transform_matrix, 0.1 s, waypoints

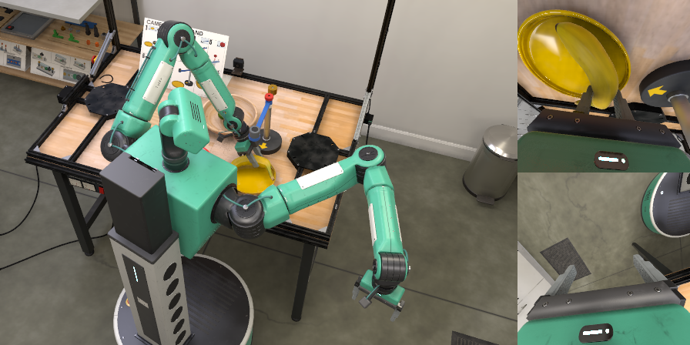R 80 -683 186, 0 0 -100, 0 100 0, 110. L 470 -33 47, 11 -46 -88, 97 24 0, 38. Base. Camera -740 -763 1584, 57 34 -75, 55 -84 4
right matrix: -1.000 0.000 -0.002 0.080 0.000 1.000 0.001 -0.683 0.002 0.001 -1.000 0.186; gripper: 0.110
left matrix: -0.215 0.970 0.113 0.470 0.856 0.243 -0.457 -0.033 -0.471 -0.002 -0.882 0.047; gripper: 0.038
base: 0.000 0.000 0.000

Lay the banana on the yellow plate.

right matrix: -1.000 0.000 -0.001 0.080 0.000 1.000 0.001 -0.683 0.001 0.001 -1.000 0.185
left matrix: -0.208 0.972 0.108 0.468 0.858 0.235 -0.457 -0.045 -0.469 -0.003 -0.883 0.032; gripper: 0.035
base: 0.000 0.000 -0.001
